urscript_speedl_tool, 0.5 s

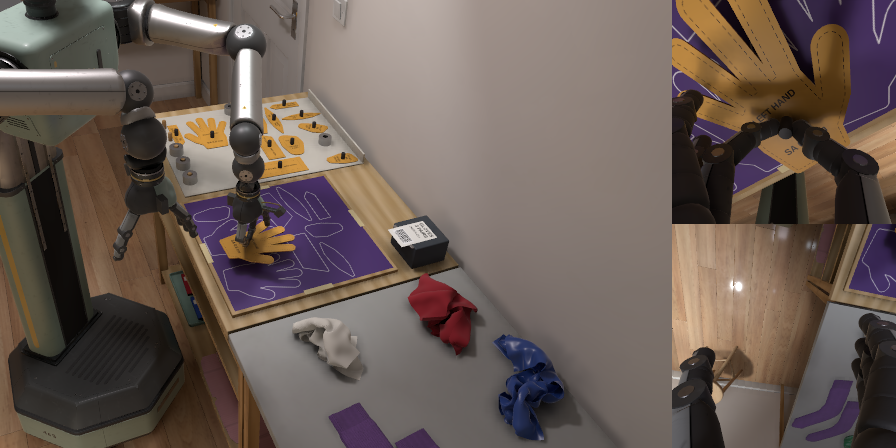R -276 858 962, -1 100 0, 75 0 66, 126, tips 0 -75 145, 23 74 147, 0 74 147, -23 74 147. L -124 1115 1278, 0 100 5, -30 5 -95, 8, tips 0 15 144, 23 -78 145, 0 -10 146, -23 -78 145. Base. Camera 1197, 6 63 77, 100 -10 0

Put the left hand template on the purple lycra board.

speedl(in_tool([-0.001, -0.001, 0.000, 0.00, 0.00, 0.00]), a=5) # right
rq_move(0) # right
set_thumb([0.000, 0.000, 0.000]) # right
set_index([0.000, 0.000, 0.000]) # right
set_middle([0.000, 0.000, 0.000]) # right
set_ring([0.000, 0.000, 0.000]) # right
speedl(in_tool([0.072, 0.115, 0.040, 0.00, 0.01, 0.33]), a=5) # left
rq_move(255) # left
set_thumb([0.000, 0.000, 0.000]) # left
set_index([0.000, 0.000, 0.000]) # left
set_middle([0.000, 0.000, 0.000]) # left
set_ring([0.000, 0.000, 0.000]) # left
set_base([0.000, 0.000, 0.000])
